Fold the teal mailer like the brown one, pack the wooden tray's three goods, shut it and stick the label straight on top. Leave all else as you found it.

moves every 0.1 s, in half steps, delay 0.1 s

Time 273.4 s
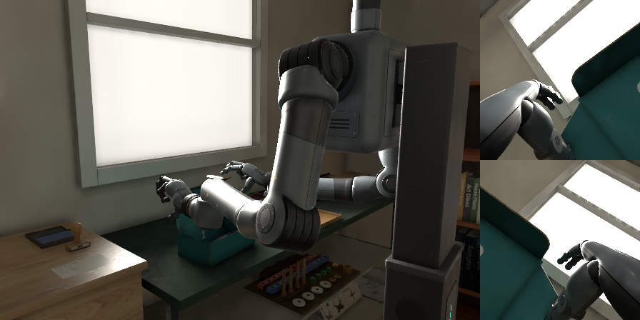C510 R498580583427553543453415526082t516497623i528595625m506596624r487540566e613561506 L452579526441553561536585462082t515503623i528404625m506404624r487459567e525557406

R491500454e504494470 L543502520t506499501
R486502460e497494475 L537502525500502500500
R484504466497496500500t502501500e500498487 L533504526498504499500
R484506472497494497500e504500501 L525506523497506497500
R491504482t501500500e505500504 L514504514t501500500
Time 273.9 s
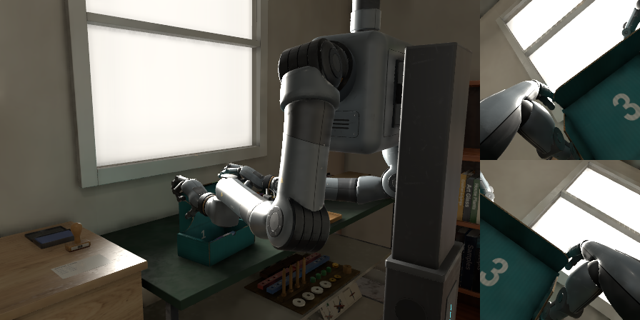C510 R494581573426554540453416526080t519499624i528595625m506596624r487540566e614560502 L461580531443554562536584459081t519502624i528404625m506404624r487459567e528558408

R498502493498498499500e502500501 L503502505501502498500
R500500497t500499500 Lt499500500
hold
R499500502497500500500t499502500i500497500m500497500 L498500499500500497500t499497500i500503500m500503500
R501500506481500498500t499508500i499492500m500491500 L494500498502500481500t499492500i499509500m500509500
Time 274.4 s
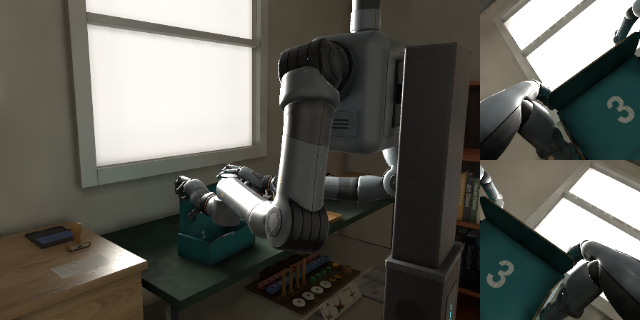C510 R494581572426555539452416526081t518498624i528595625m506596624r487540566e614560502 L462580532444555563536584459081t518502624i528405625m506405624r487459567e528558408

R502500510465496495500t499511500i499489500m500488500 L490500497505504465500t499489500i499512500m500512500
R502504510457480493500t500503500i500499500m500498500 L491502498506520458500t500496500i500502500m500502500
R501510508457464496500t501515500i500493500m500494499r500500498e561508637 L491506498507536457500t502485500i500506500m500505499r500500498
R503516505464458499500t503529497i499486500m500488498r500500497 L494512498509540464500t503471497i499514500m500511498r500500497
R506520502471458504500t502522498i499488500m500488499 L500514497510540472500t504463493i498521499m500517497
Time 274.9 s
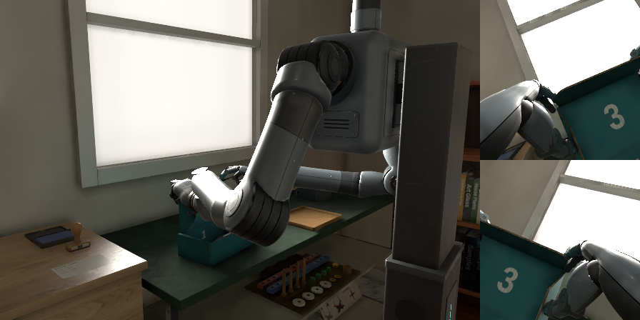C510 R494581573424565507443429541061t516511624i527588625m506588624r487540565e619561514 L461581531476565572553571454060t516489624i527411624m506415624r487459566e510550402

R507528495478460505500t502519497i499484499m500484499r500500497 L507522495511540480500t503475495i499517499m500510498r500500497
R507526495485462509500t502515495i499482497m500487498r500500497e512400698 L507522495514540486500t502482494i498518497m500514498r500500497e510512510
R511526496490462512500t501509498i499486498m500490499 L509526492515540491500t501496499i499512498m500509500
R517532498496458517500t500502500i499490499m500495500r500500497 L515534491517542498500t500504502i499507500m500504502r500500497
R520536498502458523500t499496502i500494500m500499502 L518538491523540506500t500508503i500505500m500500502
